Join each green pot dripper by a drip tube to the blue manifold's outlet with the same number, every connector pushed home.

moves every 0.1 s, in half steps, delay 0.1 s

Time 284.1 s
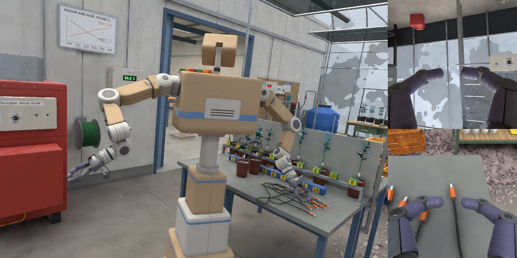C510 R661640562546566440420500440024t500479630i500520630e649551635 L385600484425551458549500413025t500521630i500480631e405528540

R513546482491500491500
R506536492
R503524499
R500518500
R499508502
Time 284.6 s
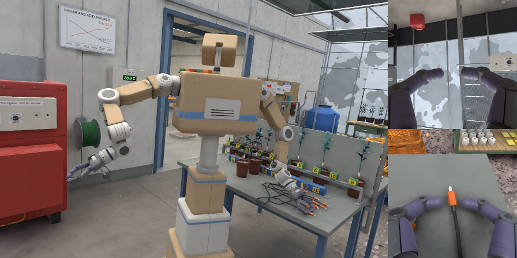C510 R664652557550557435420501440024t500479630i500520630e638563629 L385600484425551458549500413025t500521630i500480631e405527540

hold
Rt500501499i500496499
Rt500504498i500491496
Rt500509495i500484492
Rt500516491i500476485
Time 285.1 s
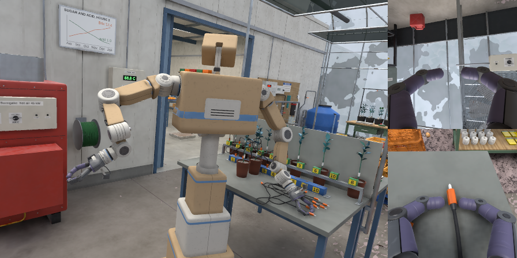C510 R664653557550558435420501440016t500482628i500515628e637564628 L385600484425551458549500413025t500521630i500480631e405527540

Rt500520488i500473480
Rt500516491i500479487
Rt500515492i500482490
R502492501t500511494i500486493
R503482499t500511493
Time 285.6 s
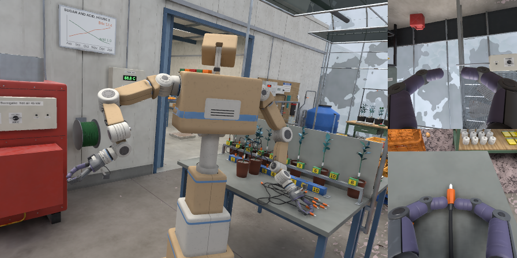C510 R664653557550558435420501440008t500486629i500510628e637564628 L385600484425551458549500413025t500521630i500480631e405527540

R504470495t500508494i500488493
R507466494
R506476496
R502490501t500511494i500485492
hold
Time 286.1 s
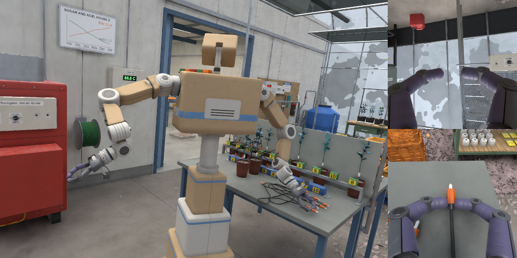C510 R665647556550558435420501440008t500486629i500510628e641560630 L385600484425551458549500413025t500521630i500480631e405527540

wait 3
R501498503
R500500504
hold
R501498503
hold
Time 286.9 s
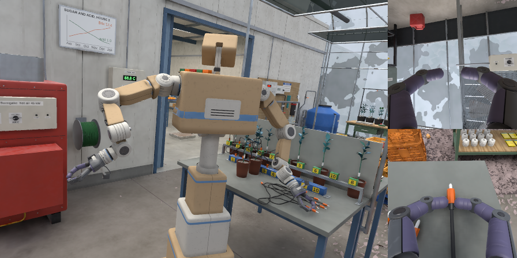C510 R665647556550558435420501440008t500486629i500510629e641560630 L385600484425551458549500413025t500521630i500480631e405527540

hold
hold
R501470512508502506500
R503442528518504513500
R504426554528508521500t500512493i500483489
R502424580532512525500t500514491i500480486
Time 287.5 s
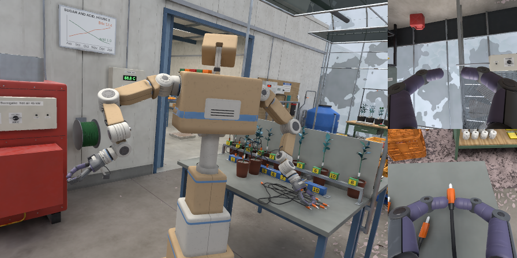C510 R665639560544566440419501441008t500486629i500510629e649552633 L385600484425551458549500413025t500521630i500480631e405527540

R497434599537516525500t500516489i500477483
R496450612537518525500t500518487i500474480
R495464614538518523500t500520485i500472477
R495470618540516524500t500522483i500469474
R496476621540514522500
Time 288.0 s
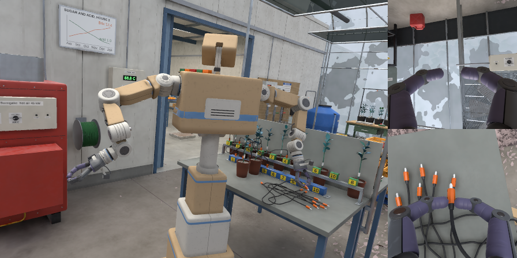C510 R664626588520590461411500454007t500486630i500510629e663517643 L385600484425550458549500413025t500521630i500480631e405528540

R497482619540514522500t500523482i500468473
R498486617539514520500i500468472
R501490621539514520500
R500494623542512519500
R500494618540510518500
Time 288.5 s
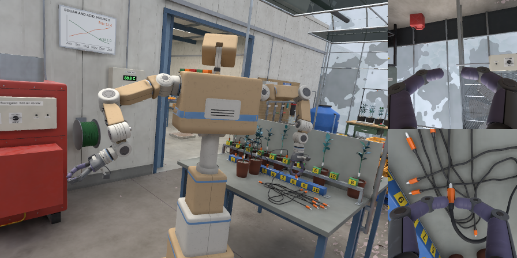C510 R663623621499600495406497465007t500487630i500510630e663502646 L385600484425550458549500413025t500521630i500480631e405528540

R498496617539510515500
R494498620539512515500
R493500618535512514500
R492500615534512511500
R491502619534512511500t500522482i500470473
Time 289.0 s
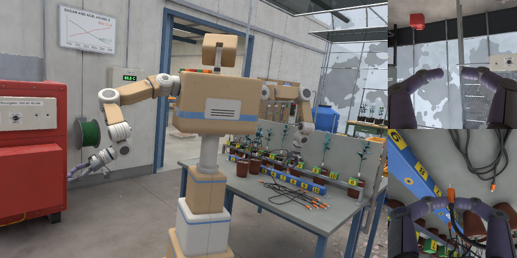C510 R661623654487595530404495473007t500487630i500510630e663503646 L385600484425551458549500413025t500521630i500480631e405528540

R489506618534512511500t500519485i500473478
R487514617533514508500t500516488i500477482
R486520610528516506500t500520486i500473480
R488532586520514505500t500522484i500471477
R493538556513510501500t500524482i500468473
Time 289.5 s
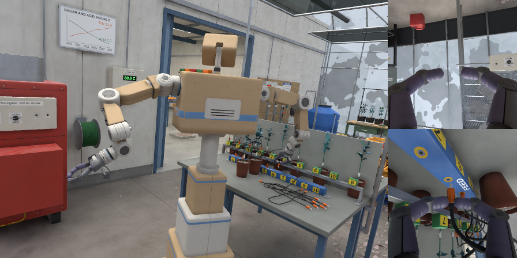C510 R658627685485581557402493484007t500487631i500510630e663514646 L385600484425551458549500413025t500521630i500480631e405527540

R494526528t500524480i500467470
Rt500524480
Rt500523481i500468472
Rt500520485i500471478
Rt500517488i500475483
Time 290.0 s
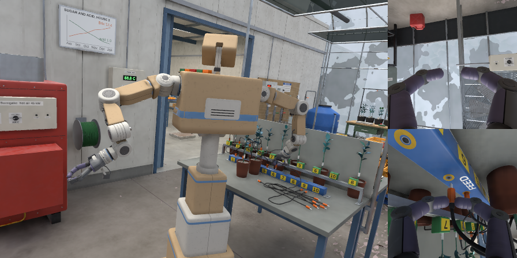C510 R657631690486579560401493486007t500487631i500511631e661522646 L385600484425550458549500413025t500521630i500480631e405527540

R500498500t500514491i500480488
Rt500513491i500481488
hold
R498498499
hold
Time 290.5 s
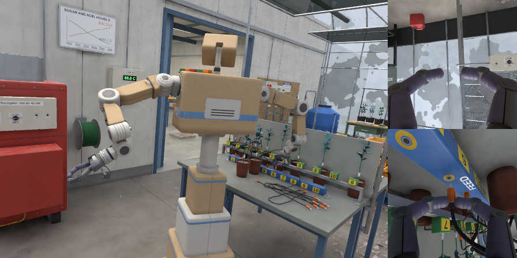C510 R657631690486579560401493487007t500487631i500510631e661522646 L385600484425550458549500413025t500521630i500480631e405528540

hold
hold
hold
hold
hold
hold
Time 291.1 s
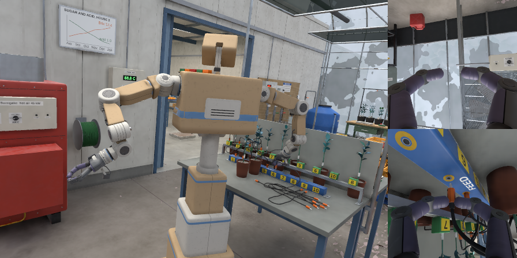C510 R657631690486579560401493487007t500487631i500510631e661522646 L385600484425550458549500413025t500521630i500480631e405528540

hold
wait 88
R502504501496500498500
R504508502494500495500
R501506503495500496500
R499504502
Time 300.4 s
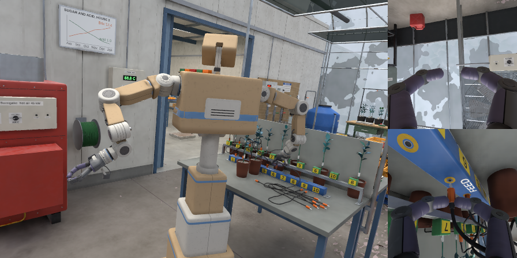C510 R658633690488580558401494487007t500487631i500510631e661522646 L385600484425550458549500413025t500521630i500480631e405528540

R499506502
R499506502
R500506500
R499506502
Rt500516489i500477484
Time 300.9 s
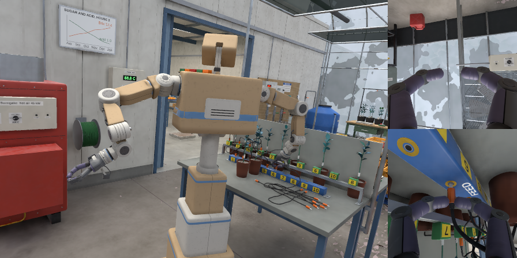C510 R658634690488581558401495487007t500487631i500511631e661523646 L385600484425551458549500413025t500521630i500480631e405528540

Rt500518487i500474481
Rt500520485i500472478
Rt500522483i500469474
Rt500524481i500467471
Rt500525480i500466469
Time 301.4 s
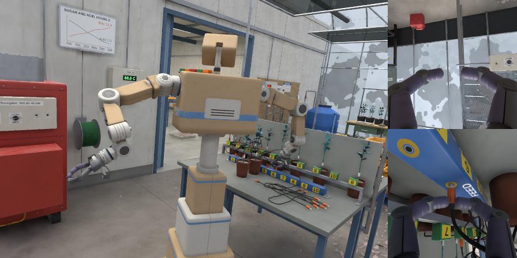C510 R658635690488581558401495487007t500487631i500511631e661523646 L385600484425551458549500413025t500521630i500480631e405528540

R497500501
hold
hold
hold
hold
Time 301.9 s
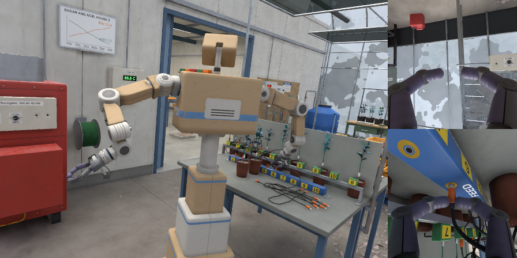C510 R658635690488581558401495487007t500488631i500511631e661523646 L385600484425550458549500413025t500521630i500480631e405528540

hold
hold
hold
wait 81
R497508503
R497516503
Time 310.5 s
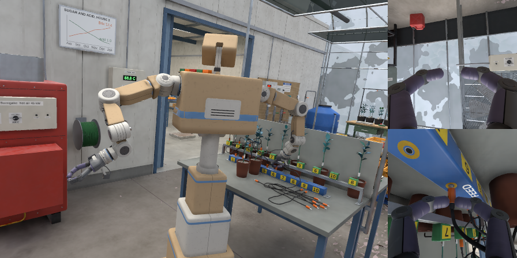C510 R658635690488581558401495487007t500488631i500511631e661523646 L385600484425550458549500413025t500521630i500480631e405528540

R496516500
hold
hold
hold
hold
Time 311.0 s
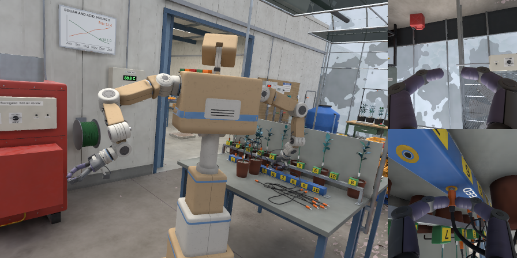C510 R658637690489581558401496487007t500488631i500511631e660525646 L385600484425551458549500413025t500521630i500480631e405528540

hold
hold
hold
hold
hold
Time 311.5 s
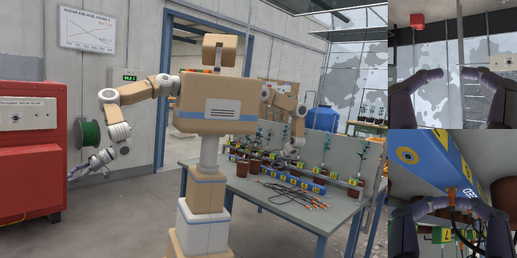C510 R658637690489581558401496487007t500488631i500511631e660525646 L385600484425551458549500413025t500521630i500480631e405528540

hold
hold
hold
hold
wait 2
R496500505
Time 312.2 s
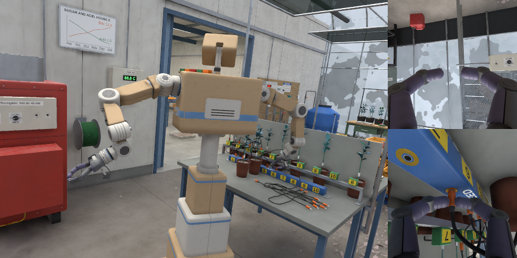C510 R658637689488581558401495487007t500488631i500511631e660526646 L385600484425550458549500413025t500521630i500480631e405528540

hold
hold
hold
hold
hold
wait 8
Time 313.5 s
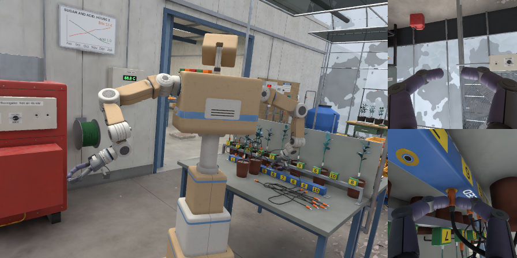C510 R658637689488581558401495487007t500488631i500511631e660526646 L385600484425550458549500413025t500521630i500480631e405528540

hold
hold
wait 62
R497496503t500524480i500466469
R498494504t500517487i500474480
Rt500504495i500493493
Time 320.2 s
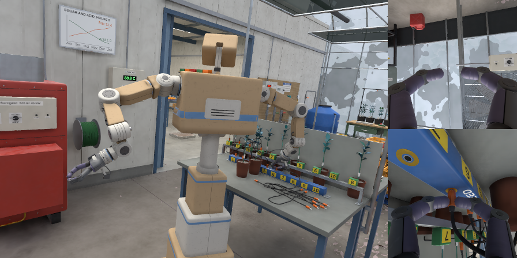C510 R658637689488581558401495487007t500488631i500511632e660526646 L385600484425550458549500413025t500521630i500480631e405528540

R500492504503502499500t500495499i500506499
R499490506513508499500t500494499i500508499
R499488506525514503500t500494500i500509500e491534491
R499490502531516503500t500497500
R498490504534516502500
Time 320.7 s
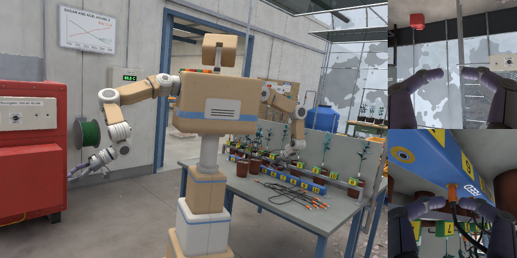C510 R658635691492573568400495493020t500481630i500518630e659529645 L385600484425551458549500413025t500521630i500480631e405527540

R499490502533516499500t500501500
R499490502534516498500t500501500
R499494502534516498500i500499500
R498498499531516499500
R499498497521512498500i500498500
